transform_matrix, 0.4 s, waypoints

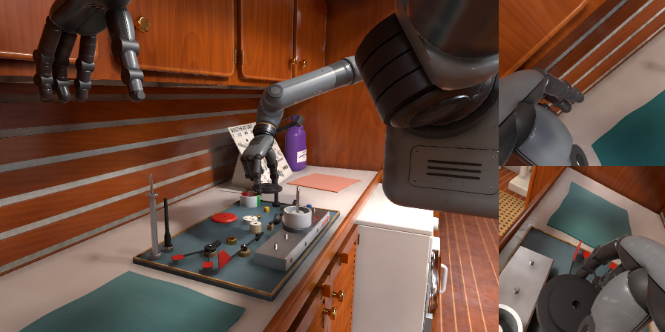R 461 -163 160, -19 3 -98, 10 99 1, 51, tips 17 -1 123, 27 88 125, 6 45 63, -14 43 56. L 428 334 397, 0 0 -100, -100 0 0, 96, tips 17 13 122, 29 -106 123, 6 -107 125, -18 -107 121. Base. Camera 47 630 390, 49 -85 -20, -87 -50 -1
right matrix: -0.977 0.103 -0.186 0.461 0.100 0.995 0.025 -0.163 0.187 0.006 -0.982 0.160; gripper: 0.051; thumb: 0.017 -0.001 0.123; index: 0.027 0.088 0.125; middle: 0.006 0.045 0.063; ring: -0.014 0.043 0.056
left matrix: -0.001 -1.000 0.004 0.428 -1.000 0.001 -0.003 0.334 0.003 -0.004 -1.000 0.397; gripper: 0.096; thumb: 0.017 0.013 0.122; index: 0.029 -0.106 0.123; middle: 0.006 -0.107 0.125; ring: -0.018 -0.107 0.121
base: 0.000 0.000 0.000

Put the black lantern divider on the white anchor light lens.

right matrix: -0.979 -0.050 -0.196 0.421 -0.050 0.999 -0.004 -0.166 0.196 0.006 -0.981 0.183; gripper: 0.036; thumb: 0.020 0.024 0.123; index: 0.025 0.067 0.123; ring: -0.013 0.043 0.056
left matrix: -0.001 -1.000 0.005 0.428 -1.000 0.001 -0.003 0.334 0.003 -0.005 -1.000 0.397
